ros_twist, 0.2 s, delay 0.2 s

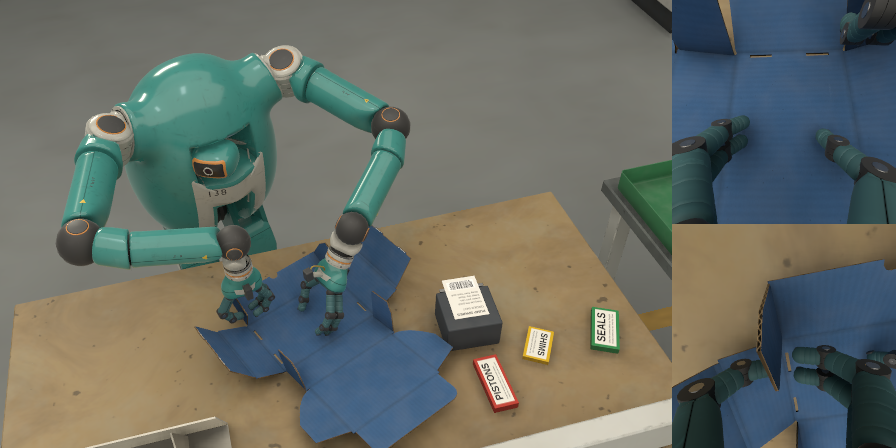R 461 -144 899, -2 0 -100, 6 100 0, 17, tips 0 -18 129, 12 16 130, -12 17 131. L 532 -19 872, 6 -54 -84, -100 -1 -6, 74, tips 0 44 145, 12 -45 147, -12 -48 146. Base. Camera 1487 -505 2180, -62 37 -69, 55 83 -5

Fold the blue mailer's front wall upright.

right_twist: {linear: {x: -0.001, y: -0.050, z: 0.110}, angular: {x: 0.07, y: -0.04, z: -0.37}}
right_gripper: {position: 0.075}
right_thumb: {thumb_x: 0.000, thumb_y: -0.077, thumb_z: 0.057}
right_index: {index_x: 0.000, index_y: 0.059, index_z: 0.043}
right_middle: {middle_x: 0.000, middle_y: 0.061, middle_z: 0.044}
left_twist: {linear: {x: 0.000, y: 0.000, z: 0.000}, angular: {x: 0.00, y: 0.00, z: 0.00}}
left_gripper: {position: 0.076}
left_thumb: {thumb_x: 0.000, thumb_y: 0.000, thumb_z: 0.000}
left_index: {index_x: 0.000, index_y: 0.000, index_z: 0.000}
left_middle: {middle_x: 0.000, middle_y: 0.000, middle_z: 0.000}
cmd_vel: {linear: {x: 0.000, y: 0.000}, angular: {z: 0.00}}
